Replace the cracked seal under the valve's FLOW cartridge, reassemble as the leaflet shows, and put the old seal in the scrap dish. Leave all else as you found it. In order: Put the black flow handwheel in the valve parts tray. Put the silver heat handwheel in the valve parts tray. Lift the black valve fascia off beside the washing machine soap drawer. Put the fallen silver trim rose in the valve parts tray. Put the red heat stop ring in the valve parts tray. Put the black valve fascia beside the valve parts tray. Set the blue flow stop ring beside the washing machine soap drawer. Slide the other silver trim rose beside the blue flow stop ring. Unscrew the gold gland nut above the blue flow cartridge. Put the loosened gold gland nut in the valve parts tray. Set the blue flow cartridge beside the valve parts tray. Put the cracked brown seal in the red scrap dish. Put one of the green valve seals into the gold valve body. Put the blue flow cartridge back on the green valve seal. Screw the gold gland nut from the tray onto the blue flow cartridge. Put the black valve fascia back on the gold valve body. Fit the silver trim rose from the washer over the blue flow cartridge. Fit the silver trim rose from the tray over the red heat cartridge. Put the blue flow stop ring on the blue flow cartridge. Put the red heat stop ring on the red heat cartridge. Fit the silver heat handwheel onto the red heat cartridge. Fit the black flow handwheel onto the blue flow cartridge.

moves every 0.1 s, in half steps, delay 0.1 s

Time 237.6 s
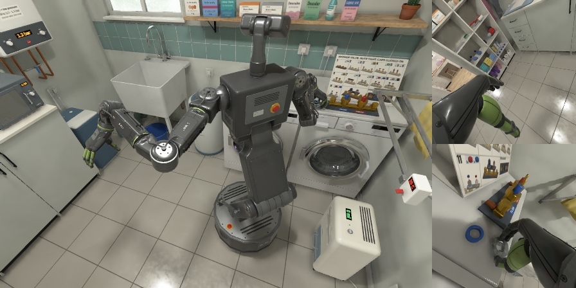C544 R666709558503600499596496472041t516518624i523572625m506575625r490542559l478541553e623689496 L372656401500600500579500561096t515512623i521394624m504394625r487393622l472396602e450628370

hold
hold
R502502502
Rt500503500i500499500m500496499
Rt500501500i500499500m500499500
Rt500499500i500501500m500501500
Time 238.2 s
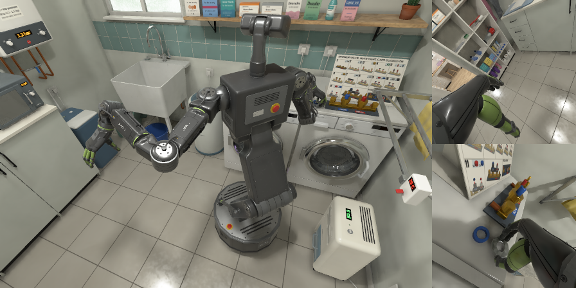C544 R666709561503600499596497472040t515518624i523572626m506575626r490542559l478541553e623688498 L372656401500600500579500561096t515512623i521394624m504394625r487393622l472396602e450628370

Rt500497500i500504500m500504500
Rt500495500i500506500m500506500
Rt500489501i500518500m500511500r500499503l500500502
Rt500491500i500519499r500498503
Ri500511499r500498504l501498503
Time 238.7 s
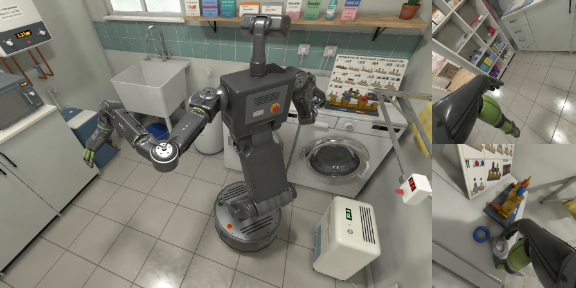C544 R666709561503600499596497472054t515512624i523580626m506582626r490541560l478541554e623688498 L372656401500600500579500561096t515512623i521394624m504394625r487393622l472396602e450628370

Ri501500500r500499503l501498503
Rl501499503
R500496502i500497501m501500500r500500502l500500502
R500482502500498500500i500498500l500500502
R500468502500496500500r500501501
